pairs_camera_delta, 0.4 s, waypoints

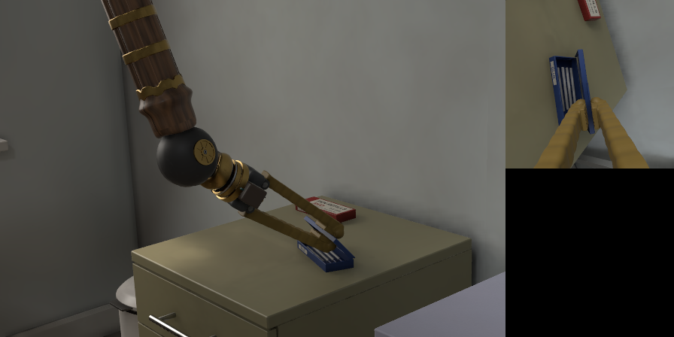R 131 116 1483, 73 42 54, 53 -85 -5, 3. Camera 555, -5 -97 -25

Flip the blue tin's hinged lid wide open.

position x=+8 y=-7 z=+3 rotation rx=-3.9 ry=-3.1 rz=+11.7 grip=-2
